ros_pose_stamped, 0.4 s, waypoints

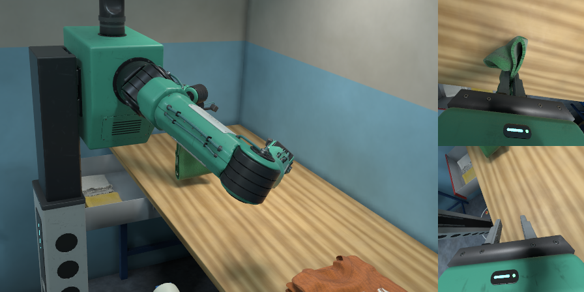R 396 -253 1006, 0 64 -77, 94 -27 -22, 42. L 438 219 963, 0 -1 -100, -2 -100 1, 8. Base. Camera -367 -1408 1696, 46 81 -37, 88 -47 6
right_pose: {position: {x: 0.3956, y: -0.2528, z: 1.0058}, orientation: {x: -0.772, y: -0.539, z: -0.192, w: 0.277}}
right_gripper: {position: 0.0424}
left_pose: {position: {x: 0.4384, y: 0.2193, z: 0.9631}, orientation: {x: 1.000, y: -0.009, z: 0.000, w: 0.004}}
left_gripper: {position: 0.0081}
base: {forward: 0.0000, left: 0.0000, turn_left: 0.000}

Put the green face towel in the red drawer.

right_pose: {position: {x: 0.3954, y: -0.2524, z: 1.0060}, orientation: {x: -0.772, y: -0.539, z: -0.192, w: 0.278}}
left_pose: {position: {x: 0.4302, y: 0.2370, z: 0.9635}, orientation: {x: 1.000, y: -0.008, z: -0.001, w: 0.001}}
left_gripper: {position: 0.0040}
base: {forward: -0.0001, left: 0.0000, turn_left: 0.000}
